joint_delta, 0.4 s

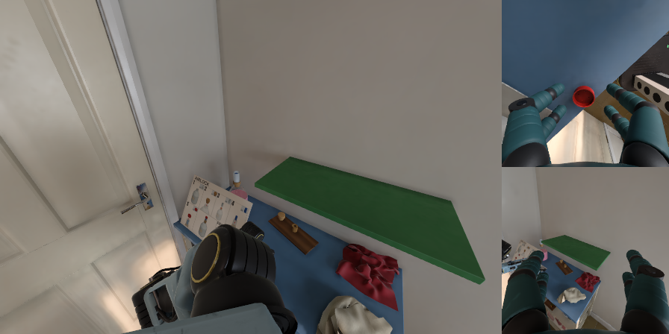R joints 50 30 6 130 99 -81 83, 373 -102 664, 30 95 -11, 95 -28 15, 112, tips 19 -66 131, 19 66 131, -19 66 131, -19 -66 131. L joints -44 13 44 114 36 -88 49, 141 491 53, -4 0 -100, -14 -99 1, 58, tips 19 37 131, 19 -37 131, -19 -37 131, -19 37 131. Torso joints 794. Base. Head 79 28. Camera 68 90 762, 17 87 -47, 98 -19 0

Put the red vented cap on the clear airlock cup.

L526500470430477553485500t500500500i500499500m500500500r500500500 B500500500
